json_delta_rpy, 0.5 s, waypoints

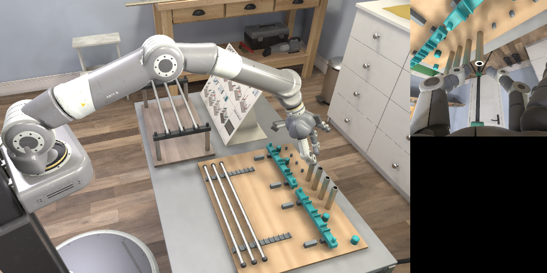R 815 -372 143, 24 -44 -87, 88 48 0, 29, tips 0 -27 176, 30 125 157, 0 25 178, -30 124 157. Base. Camera 49 -799 900, 45 62 -64, 81 -59 -1

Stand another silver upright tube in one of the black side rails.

{"arm": {"position": {"x": 1.3, "y": 2.4, "z": -20.9}, "rotation": {"roll": 0.0, "pitch": -0.1, "yaw": 0.0}, "grip": 0.18, "thumb": {"thumb_x": 0.0, "thumb_y": 2.1, "thumb_z": 0.0}, "index": {"index_x": 0.0, "index_y": -0.6, "index_z": -0.1}, "middle": {"middle_x": 0.0, "middle_y": -1.8, "middle_z": 0.1}, "ring": {"ring_x": 0.0, "ring_y": 0.4, "ring_z": -0.1}}, "base": {"forward": -0.1, "left": 0.0, "turn_left": 0.0}}
